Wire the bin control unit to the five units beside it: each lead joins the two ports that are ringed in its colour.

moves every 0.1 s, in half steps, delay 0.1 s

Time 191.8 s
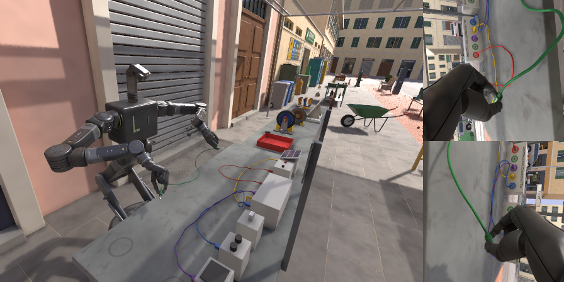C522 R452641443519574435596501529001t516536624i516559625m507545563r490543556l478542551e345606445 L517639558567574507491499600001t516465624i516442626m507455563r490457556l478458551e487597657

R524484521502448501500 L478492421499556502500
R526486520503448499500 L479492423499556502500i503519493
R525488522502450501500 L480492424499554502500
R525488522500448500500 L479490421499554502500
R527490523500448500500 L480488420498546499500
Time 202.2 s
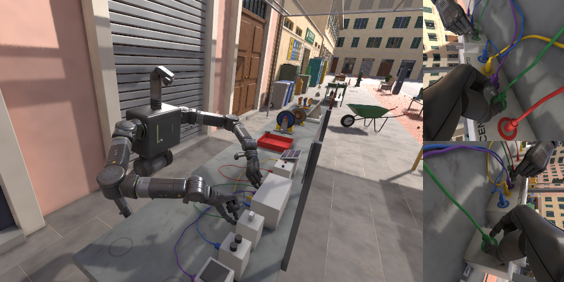C522 R529647409556575464554500584009t516531624i515564625m507545564r490542556l478541551e413609409 L568646469555576466553500585008t516468624i517436626m507455564r490458557l478458551e540598582

R451448523t499490500i500511500m500499504r500499504l501499504 L459450535t499511500i499490499m499501507r500501504l501502506
R445448522t500488500i500512500m500498505r500497504 L457448540t499513500i499487500m499501504r500500503
R444448519t500491500i500507500m499500505r500498503l500500502 L457450545m500500502r500500502l500500502
R442452519i500503500m499500505r500499503 L459452545m500500502r500500502l500500502e495470546
R443454517l500500502 L461456546m500499502r500500502
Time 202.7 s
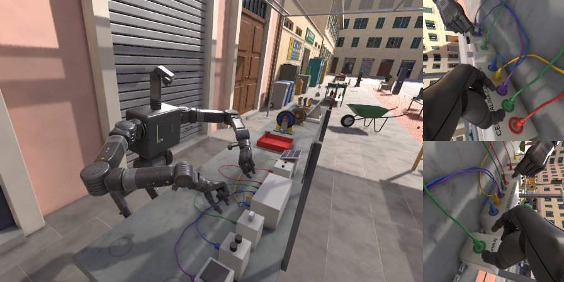C522 R516634414556575464554500584027t515518625i515576625m506543572r490539563l478540556e400604407 L558634479555576466553500585027t515482624i515424625m506457572r490460563l478460558e540591593

R445458516r500500502 L463458545r500500502l501501502
R451464512r500501502l500500502e457476499 L467464540r500500502
R470478509 L480478526r500500502
R489490504
R499498502l501499501 L499498502
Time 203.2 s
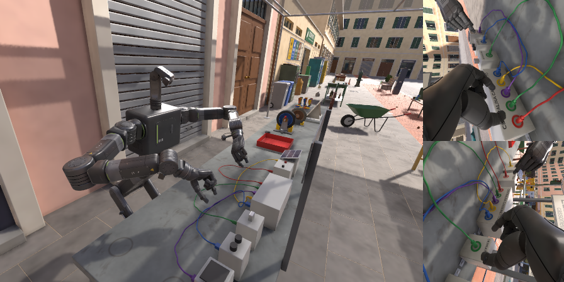C522 R505626417556575464554500584029t515517625i515577625m506543574r490540566l478540559e392600407 L550626488555576466552500585028t515483624i515423625m506456574r490460566l479461560e538588601

hold
hold
hold
hold
hold
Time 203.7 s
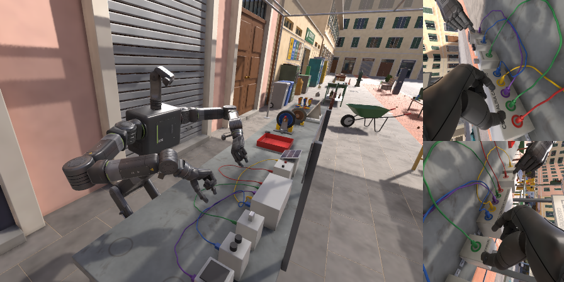C522 R505626417556575464554500584029t515517625i515577625m506543574r490540566l479539560e392600407 L551626487555576466553500585028t515483624i515423625m506456574r490460566l479461560e538587601

hold
hold
hold
hold
hold
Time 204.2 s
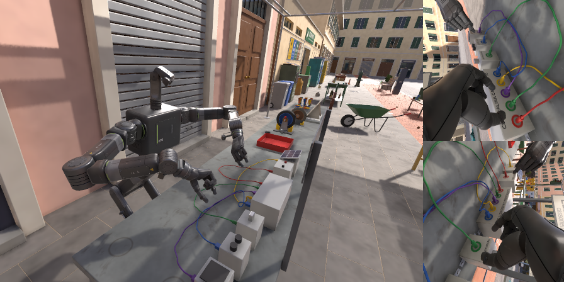C522 R506626417556575464554500584029t515517625i515577625m506543574r490540566l479539560e392600407 L551626487555576466553500585028t515483624i515423625m506456574r490460566l479461560e539587601

hold
hold
hold
hold
hold
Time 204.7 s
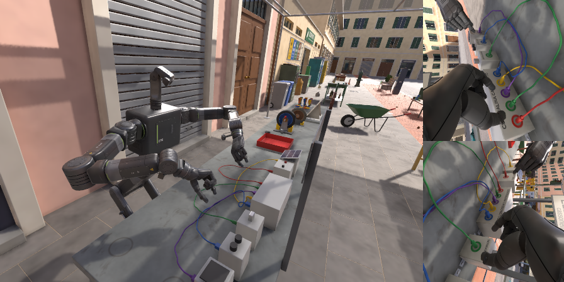C522 R505626417556575464554500584029t515517625i515577625m506543574r490540566l479539560e392600407 L551626487555576466553500585028t515483624i515423625m506456574r490460566l479461560e539588601

done
